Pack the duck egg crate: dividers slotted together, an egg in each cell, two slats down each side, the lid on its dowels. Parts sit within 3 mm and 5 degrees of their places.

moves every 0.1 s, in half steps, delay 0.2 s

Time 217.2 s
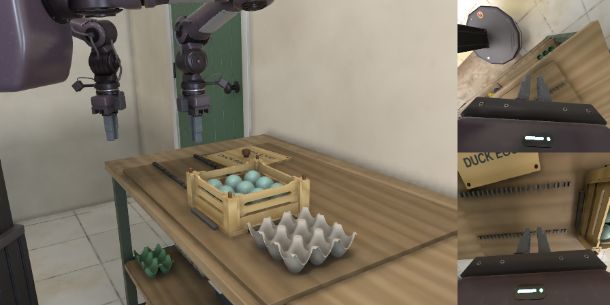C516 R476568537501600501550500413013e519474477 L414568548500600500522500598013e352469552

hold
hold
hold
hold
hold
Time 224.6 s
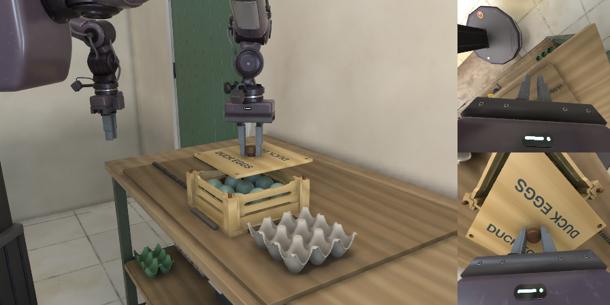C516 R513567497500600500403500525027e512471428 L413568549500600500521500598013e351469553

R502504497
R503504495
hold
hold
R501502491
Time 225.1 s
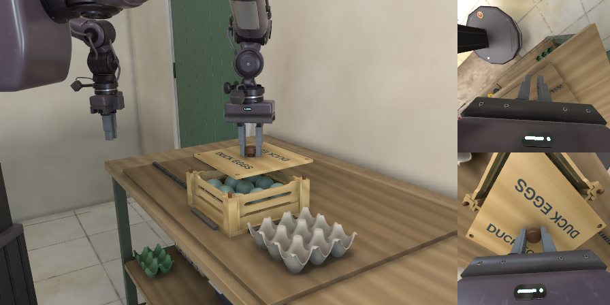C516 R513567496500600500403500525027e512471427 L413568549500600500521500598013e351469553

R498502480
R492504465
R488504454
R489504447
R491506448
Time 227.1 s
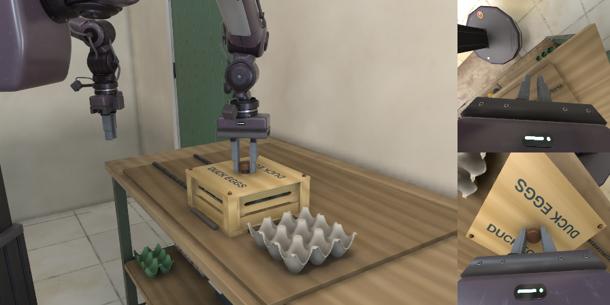C516 R509573481500600500403500525033e505468416 L413568549500600500521500598013e351469553

hold
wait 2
R502486497
R505466496
R516442493
R533422487e480462483
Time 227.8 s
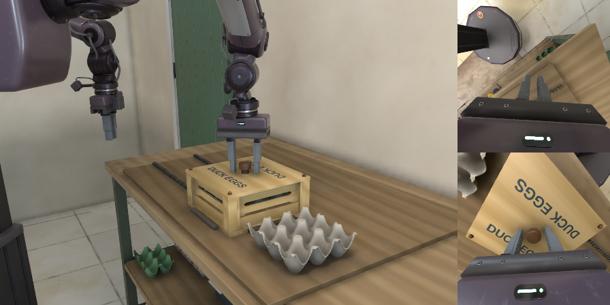C516 R509572481500600500403500525044e505468416 L413568549500600500521500598013e351469553

R562422476e479430492
R593434468499500502500e482420503
R608460466e491446511
R608486466e501478510
R582500474
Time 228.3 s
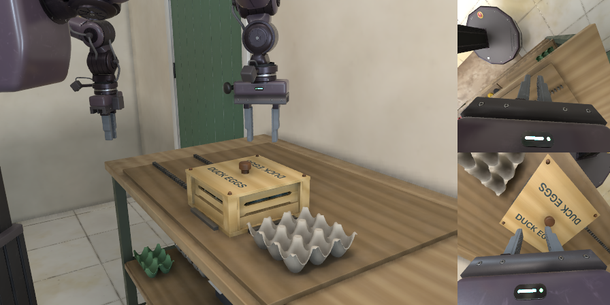C516 R522552476500600500403500526044e500455413 L413568549500600500521500598013e351469553

R550502483
R522502490
hold
hold
hold
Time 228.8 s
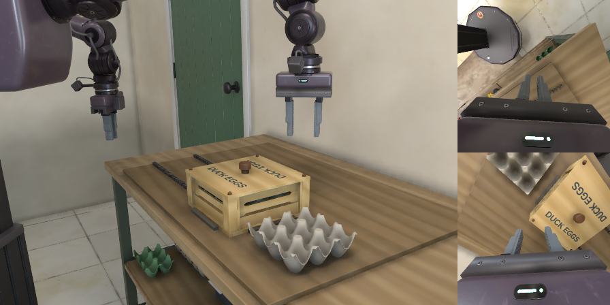C516 R540550470500600500403500525044e502453416 L414568549500600500522500598013e351469553

hold
hold
R504504498
R504504500
hold
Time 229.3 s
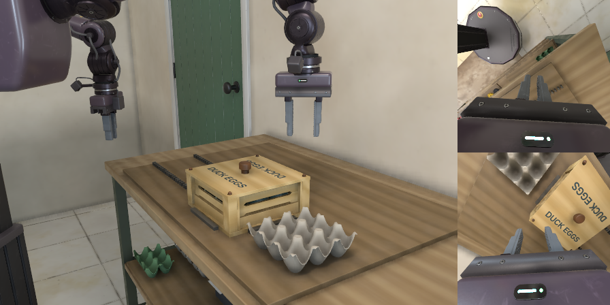C516 R540549470500600500403500525044e502453416 L414568549500600500521500598013e351469553

R504504498
hold
hold
hold
hold
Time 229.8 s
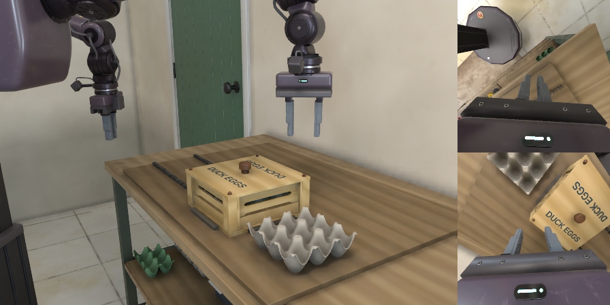C516 R540550470500600500403500525044e502453416 L413568549500600500521500598013e351469553

hold
hold
hold
hold
hold
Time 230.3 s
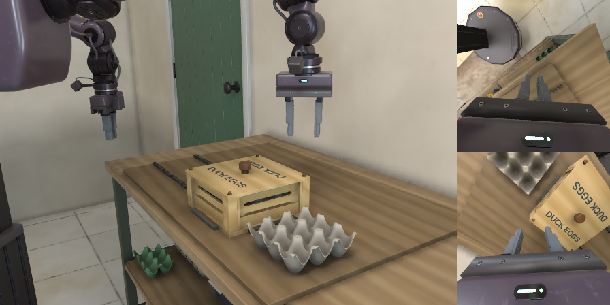C516 R540550470500600500403500525044e502453416 L413568549500600500521500598013e351469553

hold
hold
hold
hold
hold
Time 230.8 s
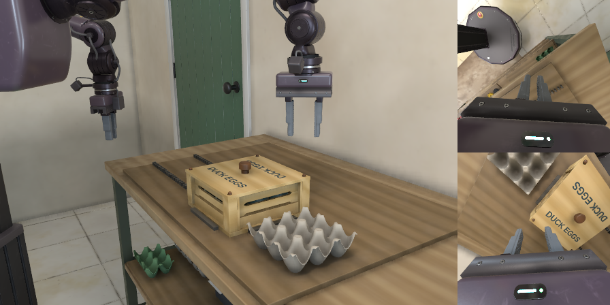C516 R540550470500600500403500525044e502453416 L413568549500600500521500598013e351469553

done
